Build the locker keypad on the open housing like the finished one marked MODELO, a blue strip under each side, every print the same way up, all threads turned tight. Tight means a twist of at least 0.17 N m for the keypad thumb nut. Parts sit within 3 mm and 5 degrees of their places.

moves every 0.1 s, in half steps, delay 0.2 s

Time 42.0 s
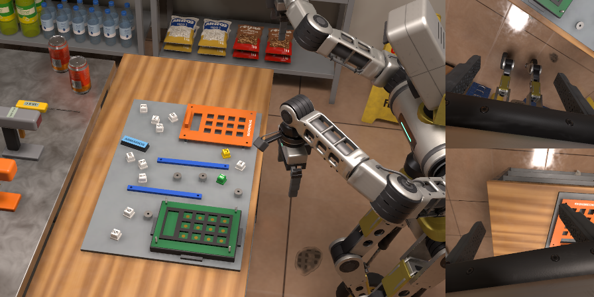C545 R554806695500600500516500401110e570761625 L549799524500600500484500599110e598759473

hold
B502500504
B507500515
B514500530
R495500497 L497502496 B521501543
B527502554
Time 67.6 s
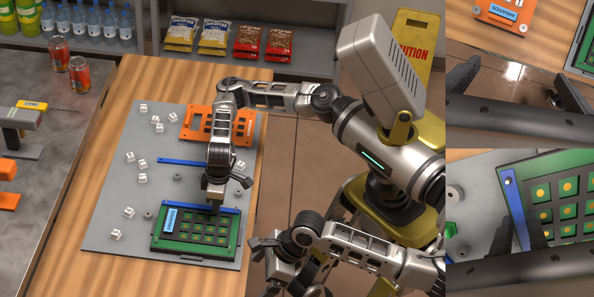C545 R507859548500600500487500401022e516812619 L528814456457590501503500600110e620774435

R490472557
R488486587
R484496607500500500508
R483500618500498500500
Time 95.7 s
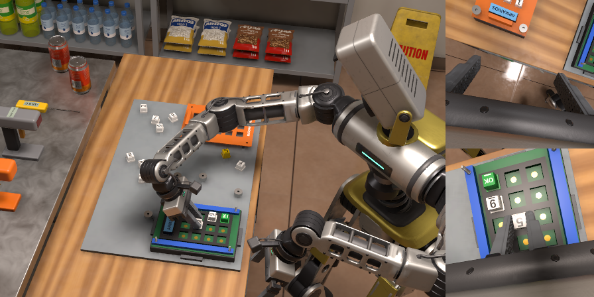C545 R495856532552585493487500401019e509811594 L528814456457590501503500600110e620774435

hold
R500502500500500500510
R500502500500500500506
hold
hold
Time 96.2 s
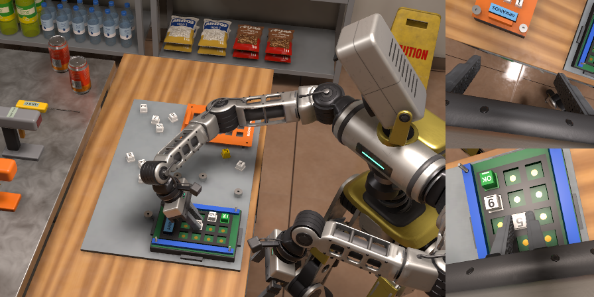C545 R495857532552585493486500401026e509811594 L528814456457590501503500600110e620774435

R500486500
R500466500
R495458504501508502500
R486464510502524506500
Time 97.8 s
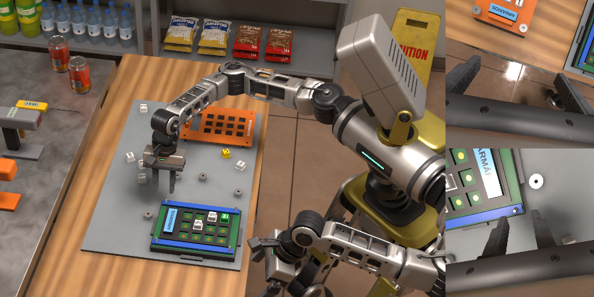C545 R468850557495597478403500523034e517801624 L528814456457590501503500600110e620774435

R456502557512598486500
R462500553508592485500
R469504543507576488500
R479512527504552493500
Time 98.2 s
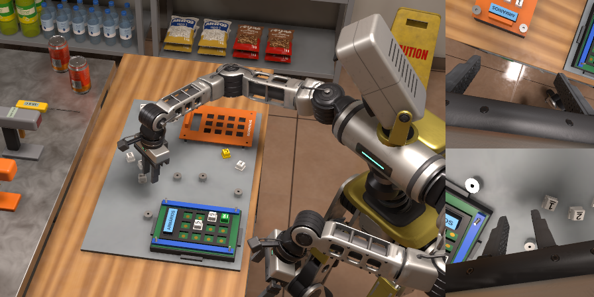C545 R457850570493600495446500584034e515801620 L528814456457590501502500600110e620774435

R488512514503528495500
R495506506501510498500
R500502500
hold
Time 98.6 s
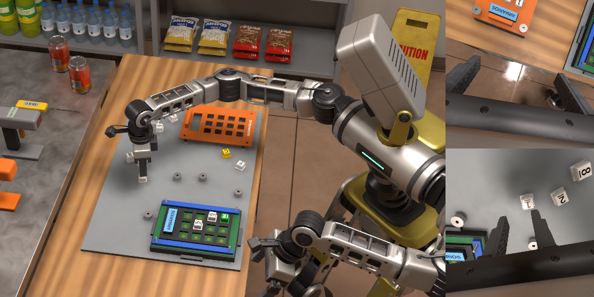C545 R452852577500600500486500599034e513802616 L528814456457590501503500600110e620774435

R500500500
R499504502
R496510507500502500500
R495522512
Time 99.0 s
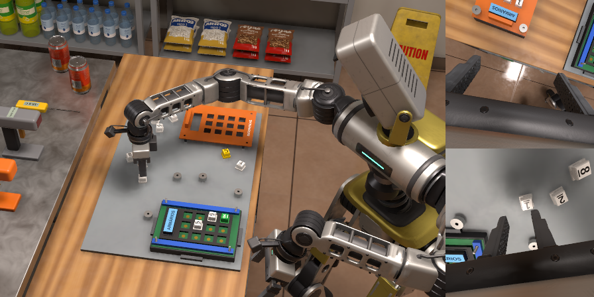C545 R452852577500600500487500599034e513802616 L528814456457590501503500600110e620774435

R495534512
R497540509
R497542505
R499536502
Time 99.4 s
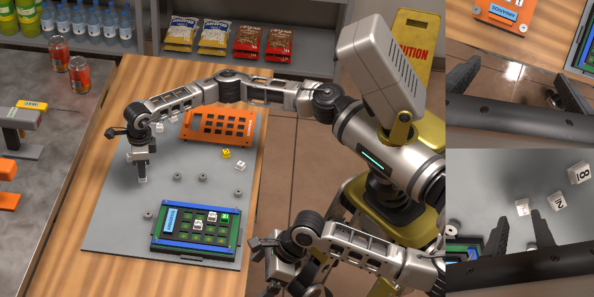C545 R451857579500600500487500599034e513803616 L528814456457590501503500600110e620774435

R500522500
R500510500500502500466
hold
hold
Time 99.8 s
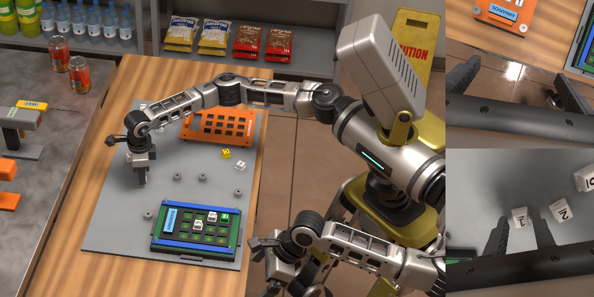C545 R451864580500600500487500599034e513806616 L528814456457590501503500600110e620774435

hold
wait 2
R503476497500494500500
R507448489500482500500
R517430472500458500500
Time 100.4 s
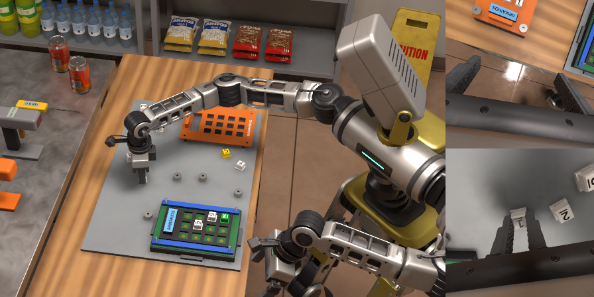C545 R451864580501600500488500599019e513806616 L528814456457590501503500600110e620774435

R528428452500432500500
R536454439500412500500
R541484434500400500500e495492489
R542498431499396498500
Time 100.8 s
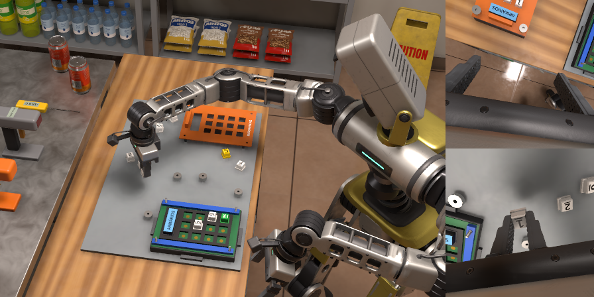C545 R456849572500600500450499587019e513802616 L528814456457590501503500600110e620774435

R542500429499396498500
R542502429500396500500
R542500431500394500500
R542500431499394498500
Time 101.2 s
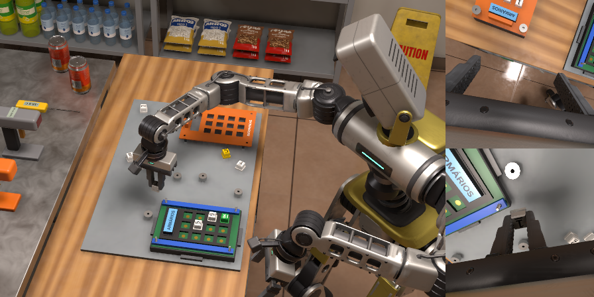C545 R465849557500600500403500525019e511801612 L528814456457590501503500600110e620774435

R542500431499396498500
R542500431500396500500
R542500431498396501500
R541502434499398498500
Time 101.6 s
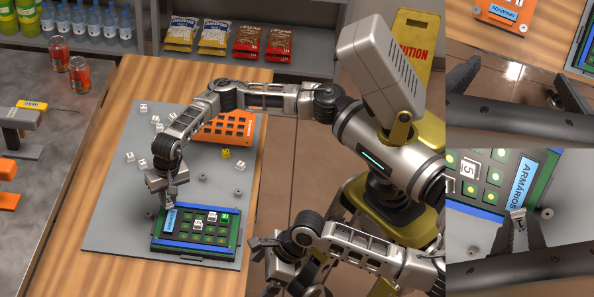C545 R474849541500600500415500447019e509802605 L528814456457590501503500600110e620774435

R536506439500406500500
R528518454500430500500
R518524470500456500500
R507518488500478500500
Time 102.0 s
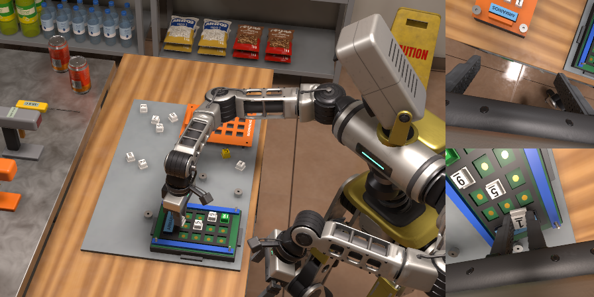C545 R483850527500600500472500404019e508803595 L528814456457590501503500600110e620774435

R501506498
hold
R500500500
R500502500
R500512500
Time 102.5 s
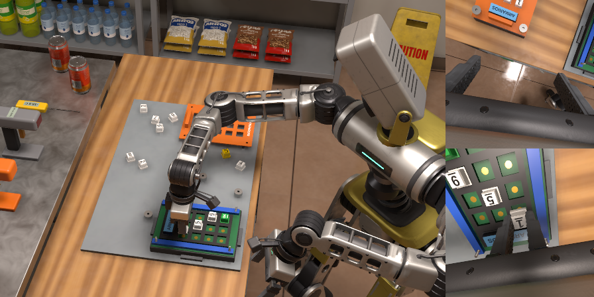C545 R484853525500600500487500401019e508804592 L528814456457590501503500600110e620774435

R500522500
R500526500
R500522500
R500512500
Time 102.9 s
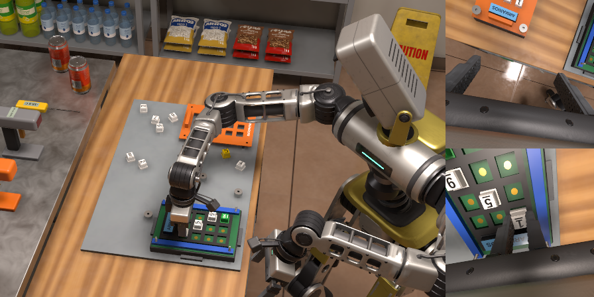C545 R484856524500600500487500401019e508805592 L528814456457590501503500600110e620774435

R500504500
hold
hold
R498500501500500500510
R498500501500500500506
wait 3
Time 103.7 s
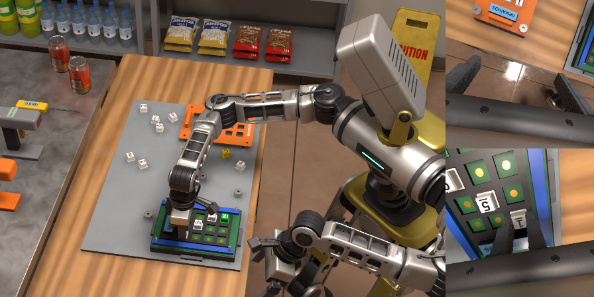C545 R484858524500600500487500401019e508806592 L528814456457590501503500600110e620774435

hold
R500490500
R502470499
R507458510500508500500
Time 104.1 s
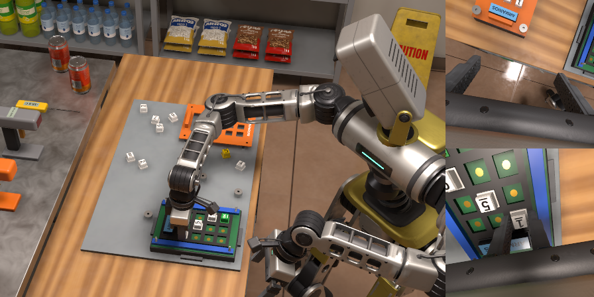C545 R484858525500600500487500401025e508806592 L528814456457590501503500600110e620774435

R514460527501520502500
R526472553501540504500
R542488579502564506500
R554498599504578507509
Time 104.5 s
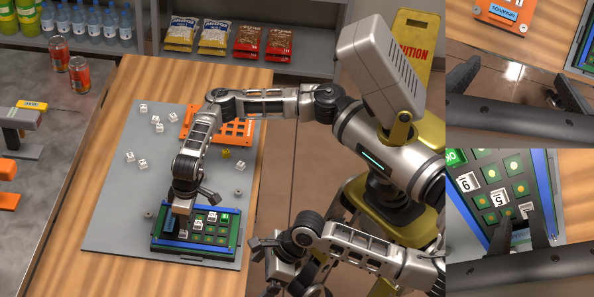C545 R486850529498600500475500403025e508803595 L528814456457590501503500600110e620774435

R559500608506584507500
R560500610508588506500e535478596
R560500611507590504500 Le502492501
R563500613509590503500
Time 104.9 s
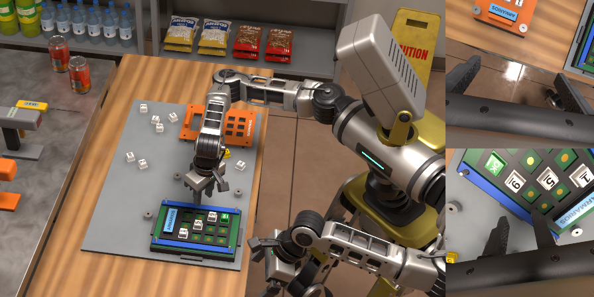C545 R498849551494600506425500434034e513802615 L528814456457590501503500600110e620774435

R565502612511588501500
R564502610510588499500
R563500608510588497500
R558500597510578497500
